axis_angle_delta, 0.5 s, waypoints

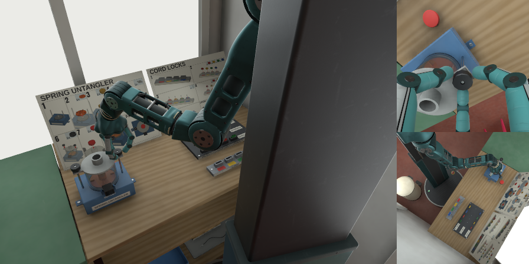R 351 355 163, 0 0 -100, -73 -68 0, 32, tips 0 -25 152, 21 12 152, -21 12 152. Base. Camera -381 247 759, 78 -18 -60, -23 -97 0

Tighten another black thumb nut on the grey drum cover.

position: -0.1 -0.1 -0.1; rotation: -0.23 0.20 -0.95 1.5; gripper: 1.2; thumb: 0.0 0.6 -0.1; index: -0.5 -0.3 0.0; middle: 0.5 -0.3 0.0
base: 0.0 0.0 0.0
